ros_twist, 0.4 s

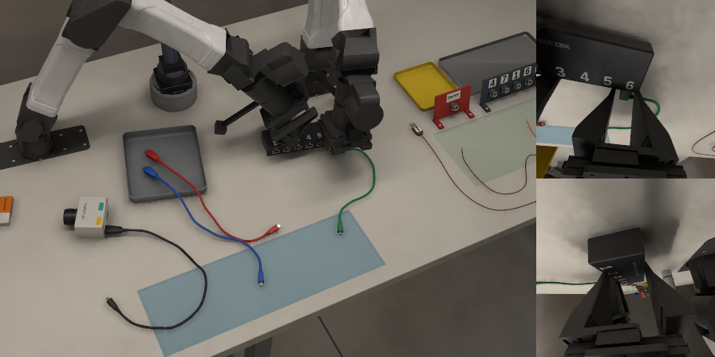R 206 183 28, 6 62 -78, -99 11 1, 50. L 252 266 20, 16 -4 -99, 10 99 -3, 27. Camera 1041 -243 1063, -56 26 -78, 35 93 6

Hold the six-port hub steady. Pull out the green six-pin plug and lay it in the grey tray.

right_twist: {linear: {x: 0.000, y: 0.000, z: 0.000}, angular: {x: 0.00, y: 0.00, z: 0.00}}
right_gripper: {position: 0.040}
left_twist: {linear: {x: -0.001, y: 0.001, z: -0.002}, angular: {x: 0.00, y: 0.00, z: 0.00}}
left_gripper: {position: 0.005}
